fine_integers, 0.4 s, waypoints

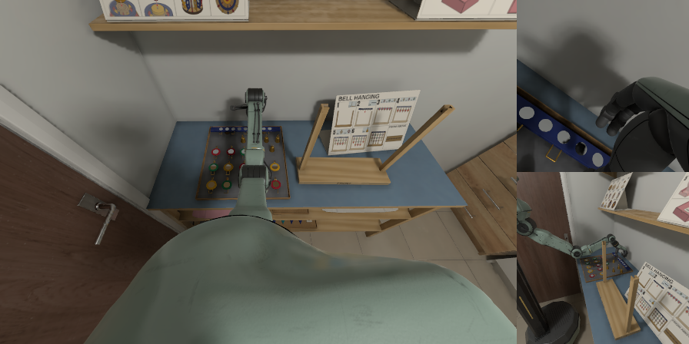R 815 -236 898, 0 0 -100, 95 -32 0, 59, tips 20 17 149, 31 95 150, 8 95 150, -13 48 80. Base. Camera 96 -23 1549, 51 -18 -84, -33 -94 0
81526,-23595,89840,-25511,-18319,-39,5909,1963,1697,14870,3053,9525,14990,782,9509,14990,-1318,4843,7994,0,0,0

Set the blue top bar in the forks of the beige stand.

83187,-23447,87549,-25616,-18347,-167,5935,1969,1577,14872,3046,9548,15008,784,9581,14988,-1312,4844,8044,0,0,-9
